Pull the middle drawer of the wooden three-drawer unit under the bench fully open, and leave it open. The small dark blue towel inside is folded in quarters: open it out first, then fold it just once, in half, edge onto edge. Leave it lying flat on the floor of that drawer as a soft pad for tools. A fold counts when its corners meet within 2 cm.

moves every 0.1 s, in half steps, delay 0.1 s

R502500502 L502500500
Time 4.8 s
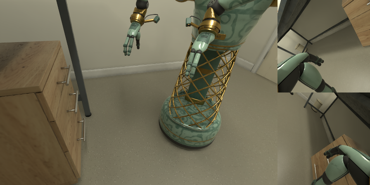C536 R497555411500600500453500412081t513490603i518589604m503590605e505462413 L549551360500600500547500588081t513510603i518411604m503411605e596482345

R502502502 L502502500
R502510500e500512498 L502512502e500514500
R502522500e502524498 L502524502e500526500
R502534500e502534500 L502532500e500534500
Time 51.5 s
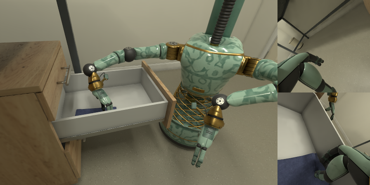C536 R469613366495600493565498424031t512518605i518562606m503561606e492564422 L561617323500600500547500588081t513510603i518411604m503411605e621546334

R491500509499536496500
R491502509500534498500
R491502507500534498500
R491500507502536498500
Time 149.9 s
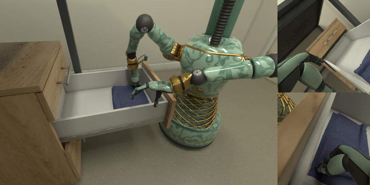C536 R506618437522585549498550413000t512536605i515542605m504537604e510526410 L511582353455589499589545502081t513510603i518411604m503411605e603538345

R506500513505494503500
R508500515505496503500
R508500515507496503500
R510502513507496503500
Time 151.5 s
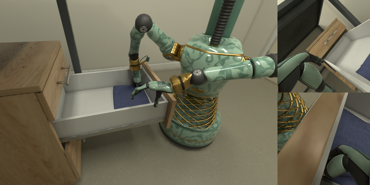C536 R508620442517582555501556417005t513530604i518549606m503547605e509526412 L511582353455589499589545502081t513510603i518411604m503411605e603538345

R501500504t500496500i500503499
Rt500499500m500506501
R501496504i500499500
R501490504i500499500
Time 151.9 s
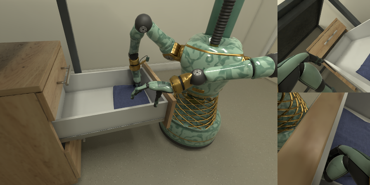C536 R508620443517582555501556417017t513524604i518555605m503553604e508526412 L511582353455589499589545502081t513510603i518411604m503411605e603538345

R502480502
R500468498m500501501
R495458493498500500500m500498500e529490474
R490456485494502501500e529490474
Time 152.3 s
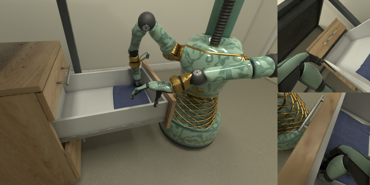C536 R507614443516582555501556417018t513525604i518554605m503556606e512524410 L511582353455589499589545502081t513510603i518411604m503411605e603538345

R484460474492504499500
R479466465490504497500
R477470465490504497500m500499500
R479472469492504499500
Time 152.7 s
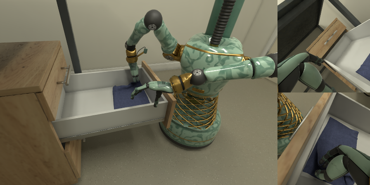C536 R503606436519585549500550414017t513525604i518554605m503554605e518522406 L511582353455589499589545502081t513510603i518411604m503411605e603538345

R482476472492502501500
R487482478492502501500
R492490487
hold
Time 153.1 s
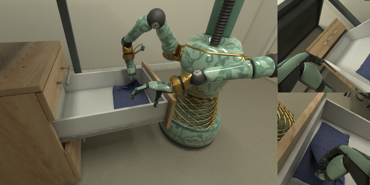C536 R499601430520587544498546411017t513525604i518554605m503554605e520520405 L511582353455589499589545502081t513510603i518411604m503411605e603538345

hold
hold
R510512513504500497500
R518524526509502495500e481518495
R521530533511502494500e477522493
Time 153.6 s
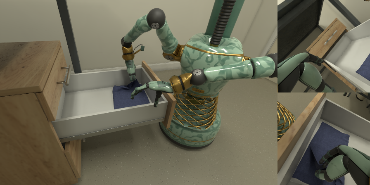C536 R500602431520587545498546411017t513525604i518554605m503554605e520521405 L511582353455589499589545502081t513510603i518411604m503411605e603538345

R523532535514502496500
R521534531512502496500
R518534526508502497500
R515532520
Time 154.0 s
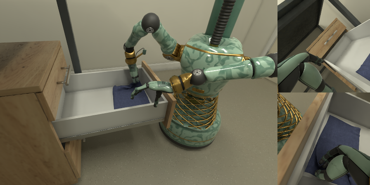C536 R504609438524582552499554416017t513525604i518554605m503554605e514525405 L511582353455589499589545502081t513510603i518411604m503411605e603538345

R512530512502500500500
R509524509
R507518507
R505510505
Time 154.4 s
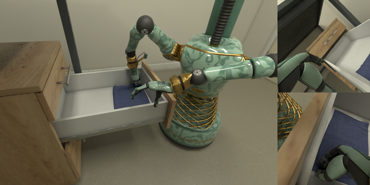C536 R507616442526580554499556417017t513525604i518554605m503554605e510527408 L511582353455589499589545502081t513510603i518411604m503411605e603538345

R502502502
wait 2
Ri500497500m500503499
hold
Ri500497500m500503499
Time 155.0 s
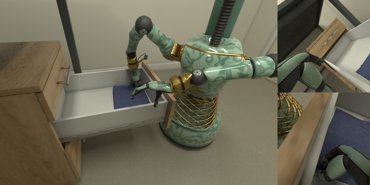C536 R508617442526580554499556417017t513525604i518553605m503554605e509528409 L511582353455589499589545502081t513510603i518411604m503411605e603538345

Ri500497500m500504500
Ri500497500m500505501
Ri500497500m500505501
Rm500505501
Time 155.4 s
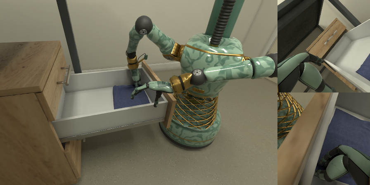C536 R508617442526580554499556417017t513525604i518550605m503559605e509528409 L511582353455589499589545502081t513510603i518411604m503411605e603538345

Rm500505500
Rm500505500
hold
hold
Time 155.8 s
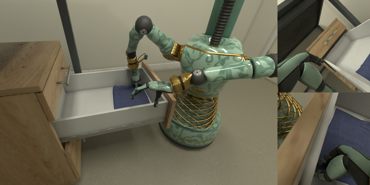C536 R507617442526580554499556417019t513525604i518548605m503565605e509528409 L511582353455589499589545502081t513510603i518411604m503411605e603538345

hold
R500480498e510498486
R497462494e525490476
R493462479498500502500e531488473
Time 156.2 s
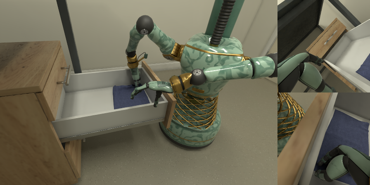C536 R507614442525580554499556417020t513525604i518548605m503567605e510527408 L511582353455589499589545502081t513510603i518411604m503411605e603538345

R486470460496500503500e532492469
R482478446496500503500e532498467
R481486438496502503500e530502467
R481490438494502503500e524504472
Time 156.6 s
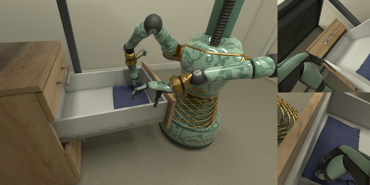C536 R504608432524582552498554416020t513525604i518548605m503567605e517525401 L511582353455589499589545502081t513510603i518411604m503411605e603538345

R484490444e521506479
R485492452496502503500e518506483
R488494461496502503500e510506488
R495496479
